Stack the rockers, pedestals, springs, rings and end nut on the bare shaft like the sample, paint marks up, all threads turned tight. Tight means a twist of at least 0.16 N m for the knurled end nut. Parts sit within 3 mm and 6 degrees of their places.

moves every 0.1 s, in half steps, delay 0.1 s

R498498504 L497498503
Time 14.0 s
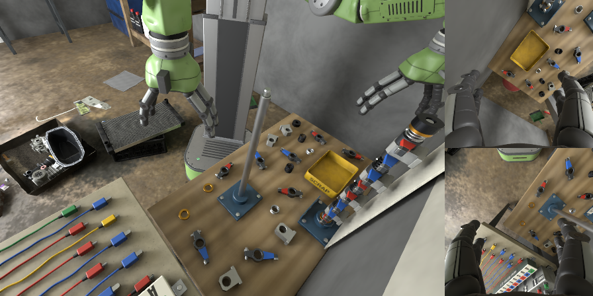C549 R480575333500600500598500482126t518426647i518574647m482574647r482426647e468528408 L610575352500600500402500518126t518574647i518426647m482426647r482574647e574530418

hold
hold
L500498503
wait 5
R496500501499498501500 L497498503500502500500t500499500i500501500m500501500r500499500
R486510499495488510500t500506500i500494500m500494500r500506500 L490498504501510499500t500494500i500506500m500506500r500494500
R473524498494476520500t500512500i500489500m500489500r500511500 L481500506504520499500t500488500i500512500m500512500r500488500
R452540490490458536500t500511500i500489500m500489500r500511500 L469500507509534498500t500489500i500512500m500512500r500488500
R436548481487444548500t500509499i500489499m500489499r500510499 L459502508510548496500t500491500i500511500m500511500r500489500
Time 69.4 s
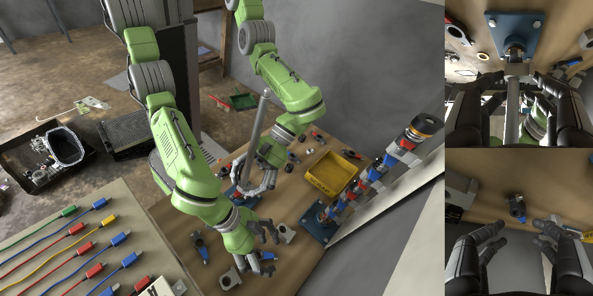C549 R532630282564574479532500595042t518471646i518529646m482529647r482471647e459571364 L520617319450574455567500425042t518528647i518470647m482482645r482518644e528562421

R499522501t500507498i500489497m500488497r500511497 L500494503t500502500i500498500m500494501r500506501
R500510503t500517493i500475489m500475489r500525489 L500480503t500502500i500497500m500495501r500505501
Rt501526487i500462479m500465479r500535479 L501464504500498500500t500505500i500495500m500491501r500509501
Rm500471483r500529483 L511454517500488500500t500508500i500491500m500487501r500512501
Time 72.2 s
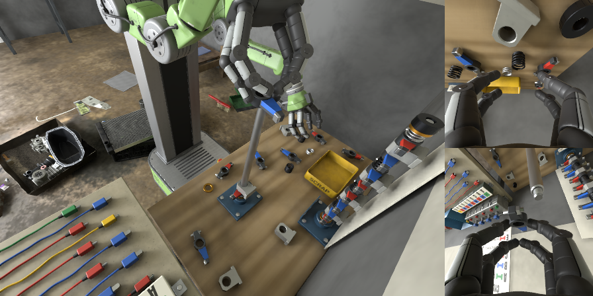C549 R517536312509575434599500514024t518480646i518520646m482507642r482493642e472548383 L585626386545574450575500567062t518539647i518461647m482461646r482538646e507577476

R518498538500516500500
R508500520t500511496i501483494m500497499r500503499
Rt500512496i501482493m500496498r500504498
Ri501482493
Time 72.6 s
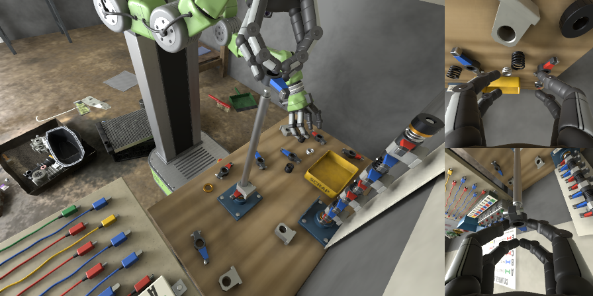C549 R521536319502574433600501504024t518480646i518520646m482507642r482493642e473546386 L585626386545574450575500567062t518539647i518461647m482461646r482538646e508577476

Ri501482493r500504498
hold
Ri501483494
hold
L497498500
hold
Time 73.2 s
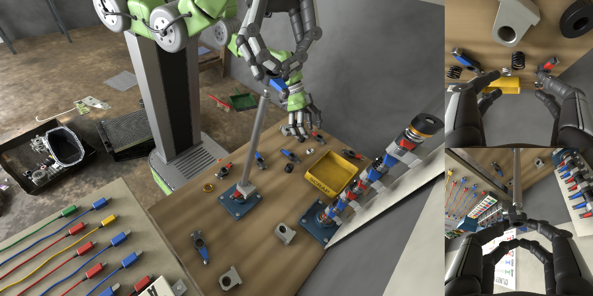C549 R520536319502575433600501504024t518480646i518520646m482507642r482494642e473545386 L585626386545574450575500567062t518539647i518461647m482461646r482538646e508577476

hold
hold
R496508498t500511496i501484494m500497499r500503499 Lt500495500i500505500m500505500r500495500
R496518496
R497524497 Lt500495500i500505500m500505500r500495500
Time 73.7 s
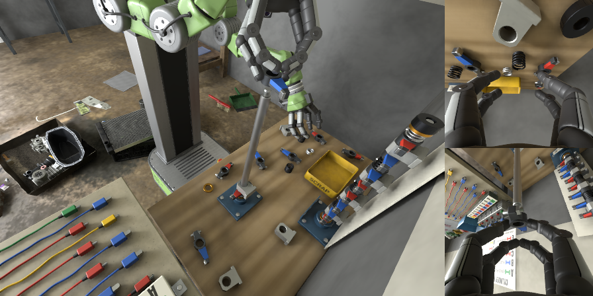C549 R520536319502575433600500504024t518480646i518520646m482507642r482494642e473546386 L585626386545574450575500567060t518538647i518462647m482462647r482538646e508577476

R497524500499502499500i501483494 Lt500495500i500505500m500505500r500495500
R497524503499512499500i501483494 Lt500498500i500502500m500502500r500498500
R497526503500522500500i501484494 Lt500490497i500514497m500513497r500487497
R499536501500532500500i501484494 Lt500498500i500502500m500502500r500498500
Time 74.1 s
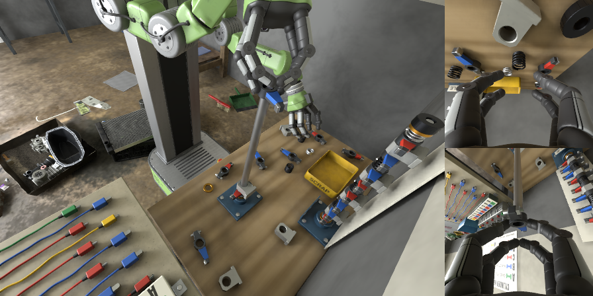C549 R520542318501574433600500501024t518480646i518520646m482507642r482494642e471549387 L585626386545574450575500567048t518532647i518467647m482468647r482532647e508577476

R499552501500538500500i501484494 Lt500493498i500509498m500509498r500491498
R496576501500544500500i501484494 Lt500503501i500496501m500496501r500504501
R496598501500548500500t500512496i501484494 Lm500497501
R496616501500550500500i501483494
